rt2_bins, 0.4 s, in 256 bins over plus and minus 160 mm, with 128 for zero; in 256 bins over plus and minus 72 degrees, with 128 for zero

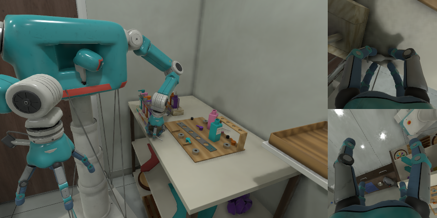R 485 -202 214, 0 0 -100, 0 100 0, 126, tips 0 -73 123, 72 0 123, 0 72 123, -72 0 123. L 196 307 18, -17 -2 -99, 64 76 -12, 36, tips 0 25 124, 24 0 123, 0 -25 123, -25 0 123. Base. Camera 867 -232 542, -68 62 -40, 66 75 4

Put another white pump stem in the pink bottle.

0 128 128 128 128 128 128 0 128 128 128 128 128 128 128 128 128 128 128 128 128 127 126 128 128 128 184 128 126 128 126 128 128 128 130 128 130 128 128 128 128 128
